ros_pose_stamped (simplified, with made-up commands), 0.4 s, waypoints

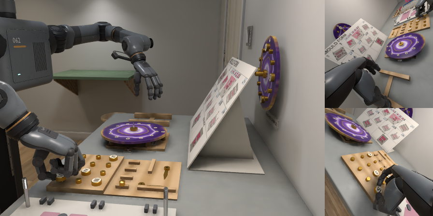R 446 -380 8, 0 0 -100, 93 37 0, 7, tips 16 28 108, 25 60 110, 6 44 69, -13 40 61. L 507 156 101, -1 0 -100, -80 60 0, 82, tips 17 3 124, 28 -96 124, 6 -96 125, -17 -96 121. Base. Camera 765 -876 313, -17 95 -25, 98 18 0
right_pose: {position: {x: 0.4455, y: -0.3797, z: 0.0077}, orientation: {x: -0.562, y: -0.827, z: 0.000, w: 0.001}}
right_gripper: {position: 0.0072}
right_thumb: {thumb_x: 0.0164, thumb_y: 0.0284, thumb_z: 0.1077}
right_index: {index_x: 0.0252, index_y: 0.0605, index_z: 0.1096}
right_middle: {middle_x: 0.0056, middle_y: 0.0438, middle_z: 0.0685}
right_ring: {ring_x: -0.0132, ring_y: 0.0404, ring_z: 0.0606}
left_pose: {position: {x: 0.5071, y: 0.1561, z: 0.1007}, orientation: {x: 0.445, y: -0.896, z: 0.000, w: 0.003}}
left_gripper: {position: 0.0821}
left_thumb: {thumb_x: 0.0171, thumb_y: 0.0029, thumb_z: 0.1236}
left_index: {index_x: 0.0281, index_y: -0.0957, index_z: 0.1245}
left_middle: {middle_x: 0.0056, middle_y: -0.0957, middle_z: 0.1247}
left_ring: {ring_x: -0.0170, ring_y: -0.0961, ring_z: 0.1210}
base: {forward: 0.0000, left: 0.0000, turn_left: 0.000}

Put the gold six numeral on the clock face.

right_pose: {position: {x: 0.4461, y: -0.3494, z: 0.0409}, orientation: {x: -0.562, y: -0.827, z: 0.000, w: 0.002}}
right_gripper: {position: 0.0000}
right_thumb: {thumb_x: 0.0184, thumb_y: 0.0404, thumb_z: 0.1025}
right_index: {index_x: 0.0242, index_y: 0.0465, index_z: 0.1006}
right_middle: {middle_x: 0.0056, middle_y: 0.0438, middle_z: 0.0642}
right_ring: {ring_x: -0.0132, ring_y: 0.0414, ring_z: 0.0576}
left_pose: {position: {x: 0.5072, y: 0.1559, z: 0.1011}, orientation: {x: 0.450, y: -0.893, z: 0.001, w: 0.003}}
left_thumb: {thumb_x: 0.0170, thumb_y: 0.0021, thumb_z: 0.1238}
left_index: {index_x: 0.0280, index_y: -0.0959, index_z: 0.1245}
left_middle: {middle_x: 0.0056, middle_y: -0.0959, middle_z: 0.1247}
left_ring: {ring_x: -0.0171, ring_y: -0.0959, ring_z: 0.1210}
